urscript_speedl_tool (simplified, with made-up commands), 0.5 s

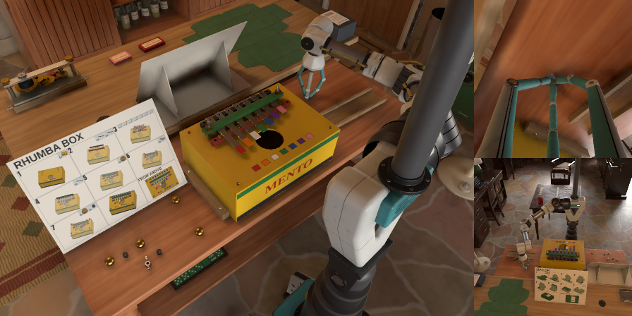R 290 985 1193, 0 100 0, 71 0 -71, 7, tips 0 -9 198, 8 6 198, -8 5 198. Base. Camera 1759, 0 76 66, 100 0 0

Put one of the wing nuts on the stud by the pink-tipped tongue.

speedl(in_tool([0.037, 0.002, -0.001, -0.01, -0.01, 0.77]), a=5)
rq_move(255)
set_thumb([0.000, 0.000, 0.000])
set_index([0.000, -0.002, 0.002])
set_middle([0.000, 0.002, 0.002])
set_base([0.000, 0.000, 0.000])
